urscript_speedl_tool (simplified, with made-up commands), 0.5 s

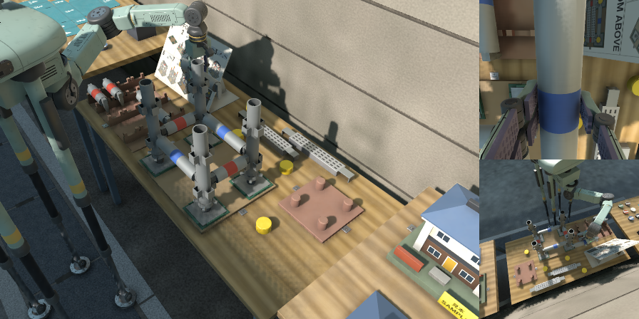R -150 855 1367, -1 100 0, 78 0 63, 41. Base. Camera 1770, 0 69 72, 100 0 0

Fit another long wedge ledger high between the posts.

speedl(in_tool([-0.185, 0.042, -0.127, 0.00, 0.01, 0.00]), a=5)
rq_move(187)
set_base([0.000, 0.000, 0.000])
